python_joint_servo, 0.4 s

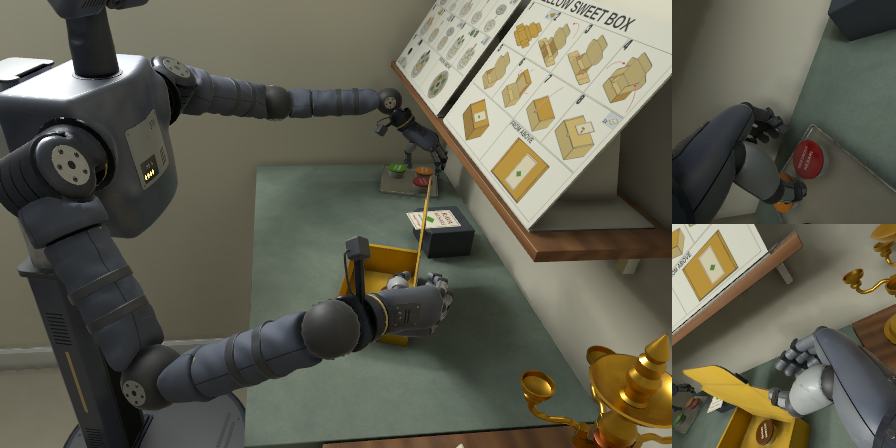R joints 31 21 6 93 73 -70 36, 626 -195 224, 7 95 -31, 100 -8 -1, 24, tips 15 27 125, 21 66 125, 4 66 125, -12 67 121, -28 69 109. L joints 56 52 -41 54 72 -52 -38, 679 528 79, 14 22 -96, -93 37 -5, 70, tips 15 -4 124, 21 -89 125, 4 -89 125, -13 -90 122, -27 -88 109. Torso joints 722. Base. Camera 546 -841 717, -7 85 -53, 99 11 4
right.servo_j([0.538, 0.364, 0.100, 1.618, 1.266, -1.230, 0.627])
right.gripper.move(0.024)
right.move_thumb(0.015, 0.027, 0.125)
right.move_index(0.021, 0.066, 0.125)
right.move_middle(0.004, 0.066, 0.125)
right.move_ring(-0.012, 0.067, 0.121)
right.move_little(-0.028, 0.069, 0.109)
left.servo_j([0.976, 0.907, -0.719, 0.938, 1.249, -0.916, -0.655])
left.gripper.move(0.070)
left.move_thumb(0.015, -0.004, 0.124)
left.move_index(0.021, -0.089, 0.125)
left.move_middle(0.004, -0.089, 0.125)
left.move_ring(-0.013, -0.090, 0.122)
left.move_little(-0.027, -0.088, 0.109)
torso.move(0.722)
base.move(0.000, 0.000, 0.000)

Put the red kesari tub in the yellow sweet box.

right.move_index(0.021, 0.067, 0.126)
right.move_little(-0.028, 0.070, 0.109)
left.servo_j([0.934, 0.870, -0.710, 0.875, 1.262, -0.854, -0.710])
left.move_thumb(0.014, -0.004, 0.124)
left.move_middle(0.004, -0.090, 0.125)
left.move_little(-0.027, -0.091, 0.108)
